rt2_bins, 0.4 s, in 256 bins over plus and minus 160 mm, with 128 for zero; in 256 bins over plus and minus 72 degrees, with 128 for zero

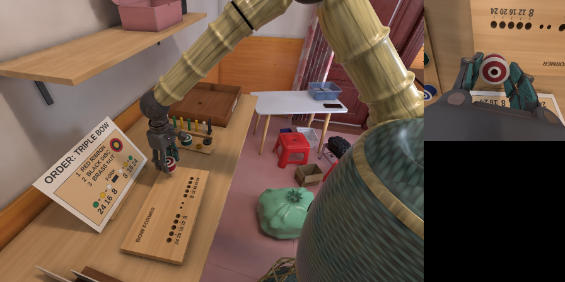R 644 197 112, 0 -1 -100, -38 93 -1, 53. Base. Camera 125 431 646, 59 -51 -63, -66 -75 -2

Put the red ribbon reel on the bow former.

0 128 128 121 128 128 128 156 128 128 128
